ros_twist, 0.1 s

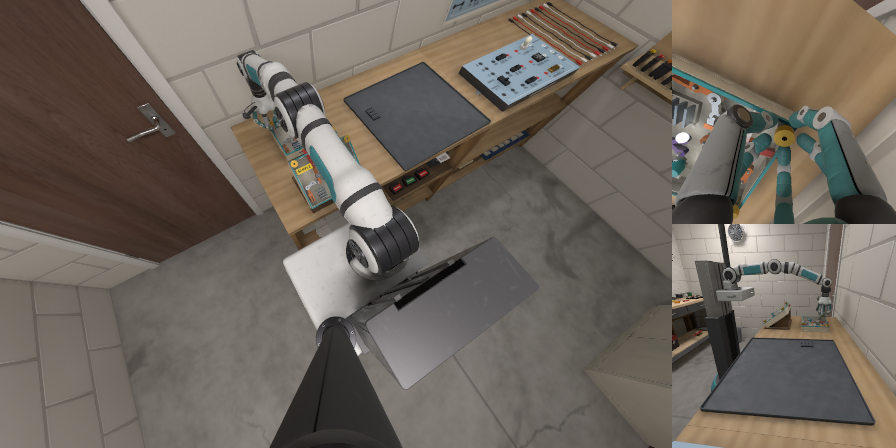R 804 10 61, 0 0 -100, 89 -45 0, 34, tips 0 -26 146, 23 -8 146, 14 20 147, -15 20 146, -23 -7 147. Base. Camera -8 158 825, 31 -19 -93, -51 -86 0

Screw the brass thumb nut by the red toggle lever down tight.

twist: {linear: {x: 0.000, y: 0.000, z: 0.000}, angular: {x: 0.00, y: 0.01, z: 2.06}}
gripper: {position: 0.035}
thumb: {thumb_x: 0.000, thumb_y: 0.000, thumb_z: 0.000}
index: {index_x: 0.000, index_y: 0.000, index_z: 0.000}
middle: {middle_x: 0.000, middle_y: 0.000, middle_z: 0.000}
ring: {ring_x: 0.000, ring_y: 0.000, ring_z: 0.000}
little: {little_x: 0.000, little_y: 0.000, little_z: 0.000}
cmd_vel: {linear: {x: 0.000, y: 0.000}, angular: {z: 0.00}}
